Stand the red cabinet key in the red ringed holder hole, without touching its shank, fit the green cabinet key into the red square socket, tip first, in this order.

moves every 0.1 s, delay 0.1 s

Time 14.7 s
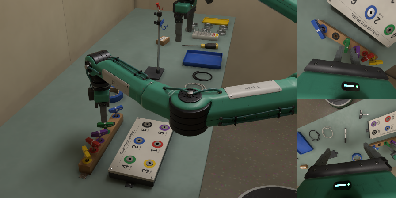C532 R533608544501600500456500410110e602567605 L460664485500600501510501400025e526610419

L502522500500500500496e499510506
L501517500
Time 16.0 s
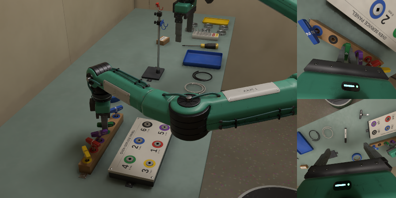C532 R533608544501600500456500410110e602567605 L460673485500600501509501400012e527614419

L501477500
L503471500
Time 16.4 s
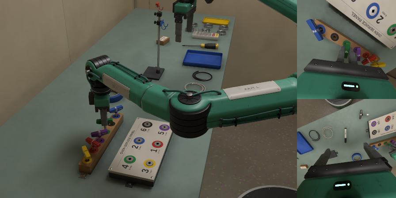C532 R533608544501600500456500410110e602567605 L461664485500600501509501400014e527610417

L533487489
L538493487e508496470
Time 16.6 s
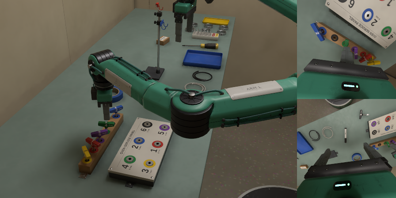C532 R533608544501600500456500410110e602567605 L466660483499600501509501400000e528609410

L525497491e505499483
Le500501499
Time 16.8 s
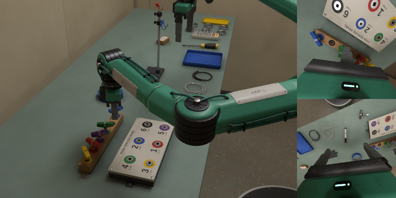C532 R534608544501600500456500410110e602567605 L474659480499600501509501400000e530608405

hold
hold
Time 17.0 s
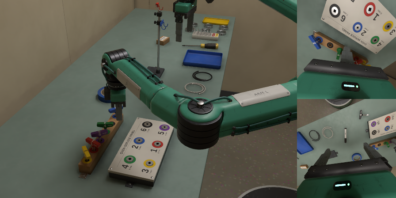C532 R534608544500600500456500410110e602567605 L474659480499600501509501400000e530608405

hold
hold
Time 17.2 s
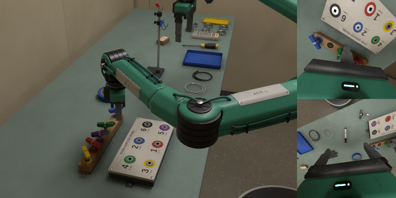C532 R533608544501600500456500410110e602567605 L474659480500600501509501400000e530608405

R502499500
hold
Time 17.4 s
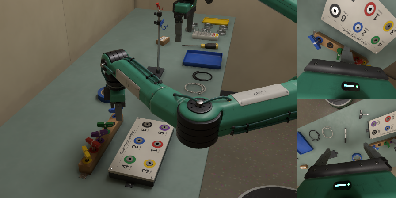C532 R534608544501600500456500410110e602567605 L474659480500600501509501400000e530608405

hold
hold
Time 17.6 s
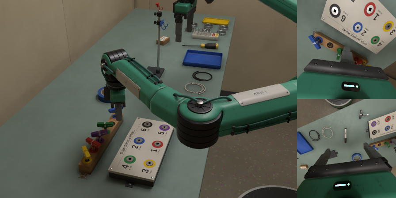C532 R533608544501600500456500410110e602567605 L474659480500600501509501400000e530608405

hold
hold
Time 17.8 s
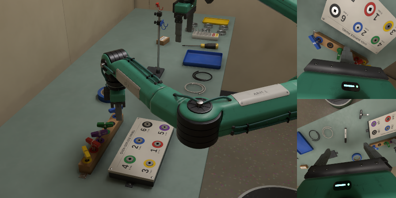C532 R533608544501600500456500410110e602567605 L474659480500600501509501400000e530608405

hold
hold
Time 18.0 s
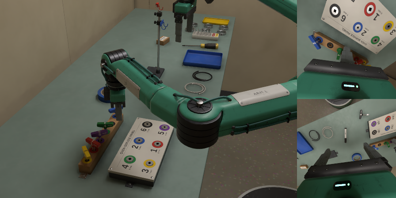C532 R533608544501600500456500410110e602567605 L474659480500600501509501400000e530608405

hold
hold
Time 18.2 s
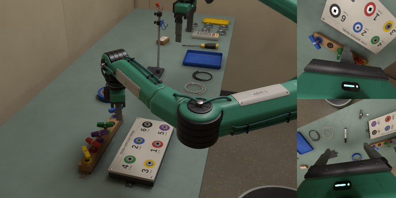C532 R533608544501600500456500410110e602567605 L474659480500600501509501400000e530608405

L498499502500500500527
L493500504500501500500
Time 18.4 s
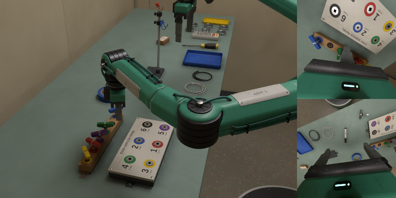C532 R533608544501600500456500410110e602567605 L474659480500600501509501400000e530608406

L486500506500502500500
L480501508500503500500
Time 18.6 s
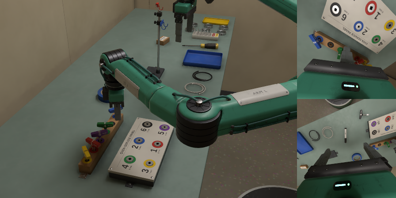C532 R534608544500600500456500410110e602567605 L472660481500600501508501400000e529609408

L477502509500504501500
L478505509499503501500
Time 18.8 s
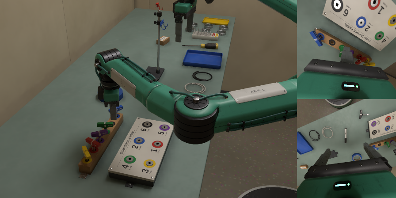C532 R533608544501600500456500410110e602567605 L466660483500600501506501400000e527609413

L485510506499502501500
L493516503500502501496
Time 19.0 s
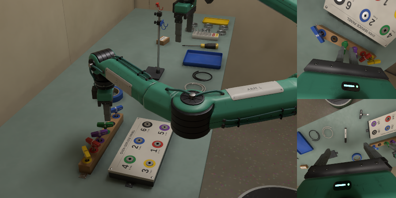C532 R533608544501600500456500410110e602567605 L462662485500600500503500400027e527610418

L498520501
L501521501500500500497
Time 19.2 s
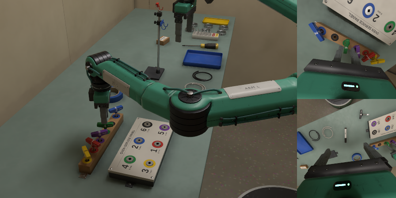C532 R533608544501600500456500410110e602567605 L460666485500600500502500400023e527612419

L502517501
L502513500e499504505
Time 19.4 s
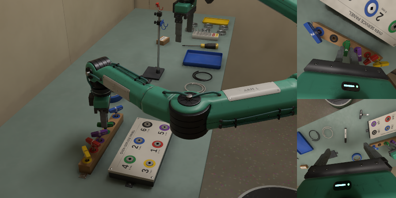C532 R533608544501600500456500410110e602567605 L460671485500600500502500400020e527614419

L501506500
hold
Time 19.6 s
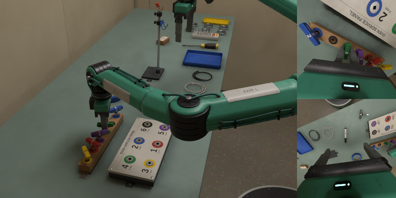C532 R533608544501600500456500410110e602567605 L460673485500600500502500400020e527614419

hold
L502499500500500500480
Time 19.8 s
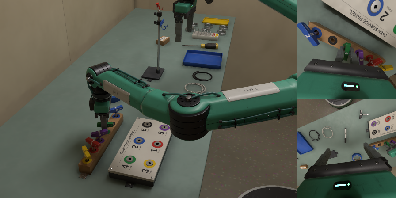C532 R533608544501600500456500410110e602567605 L460673485500600500502500400020e527614419

hold
hold
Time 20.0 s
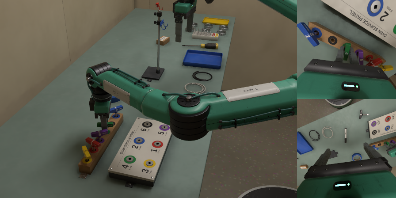C532 R533608544501600500456500410110e602567605 L460674485500600500502500400012e527614419

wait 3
L501493500
L501486500
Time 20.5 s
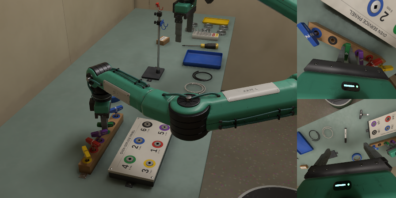C532 R533608544501600500456500410110e602567605 L460673485500600500502500400012e527614419

L501477500
L503472500
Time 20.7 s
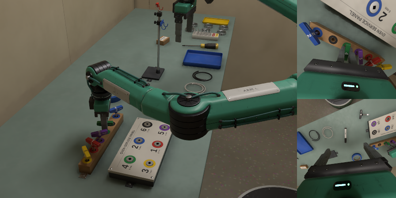C532 R533608544501600500456500410110e602567605 L460670485500600501502500400012e527612419

L510472497500499501500
L519477494
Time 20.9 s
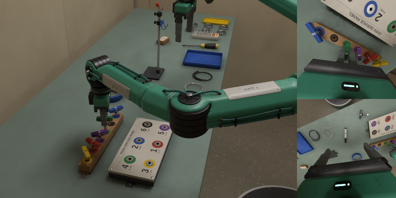C532 R533608544501600500456500410110e602567605 L461664485500600500503500400012e527610417

L533486489500499500500e507494472
L544493485
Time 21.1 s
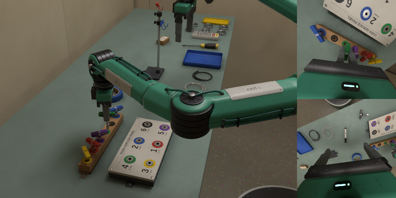C532 R533608544501600500456500410110e602567605 L466660483499600501503501400012e528608410

L551496482500498499500
L553498482500498499500
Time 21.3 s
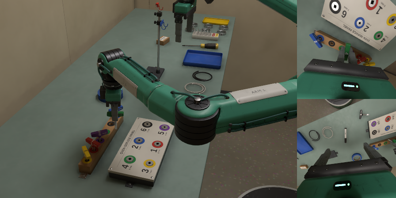C532 R533608544501600500456500410110e602567605 L476659480498600501504501400012e532608401

L553499482500498499500
L552500483e516499468
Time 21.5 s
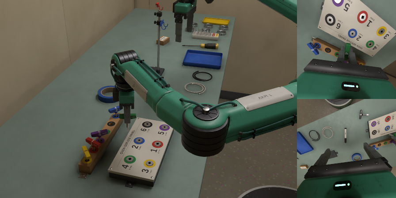C532 R534608544501600500456500410110e602567605 L487659476498600501506501400012e535609393

L548503484500499499500
L541505486500499499500
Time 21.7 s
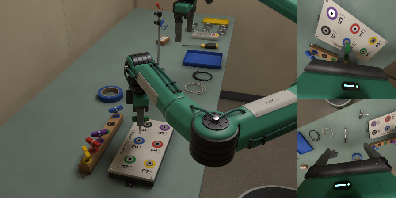C532 R533608544501600500456500410110e602568605 L497659472499600501507501400012e539608386

L527508491500499499500
L514509496
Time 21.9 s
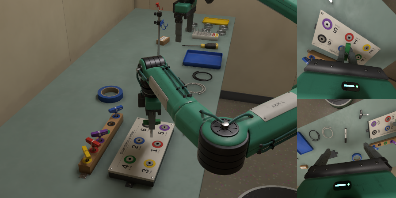C532 R534608544501600500456500410110e602568605 L505661469499600501508501400012e541609382

L506507500
hold
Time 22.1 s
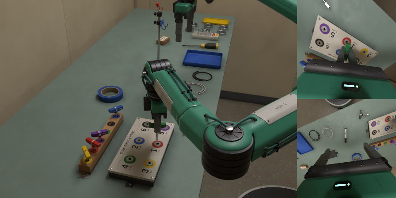C532 R533608544501600500456500410110e602568605 L507663468499600501508501400012e542610382

L502501500
hold
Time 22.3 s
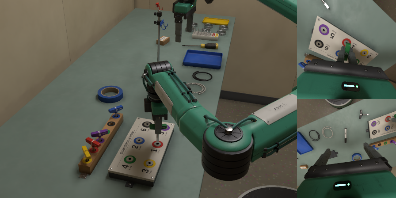C532 R533608544501600500456500410110e602568605 L507663469499600501508501400012e542610382

hold
hold
